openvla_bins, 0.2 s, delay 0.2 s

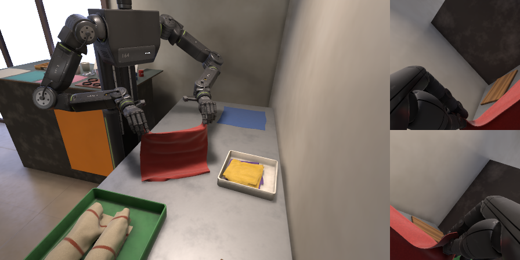R -186 3 802, 39 92 -7, 40 -24 -88, 0, tips 13 38 105, 20 44 106, 3 39 105, -11 38 102, -23 40 92. L 41 -34 868, 7 98 -20, -12 20 97, 0, tips 10 -35 104, 17 -40 105, 2 -38 105, -11 -38 102, -23 -40 92. Base. Camera 1383, 3 -88 -48

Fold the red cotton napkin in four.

122 130 149 129 128 129 0 128 128 128 128 128 128 128 128 128 128 128 128 128 128 128 122 130 148 130 128 129 0 128 128 128 128 128 128 128 128 128 128 128 128 128 128 128 128 128 128
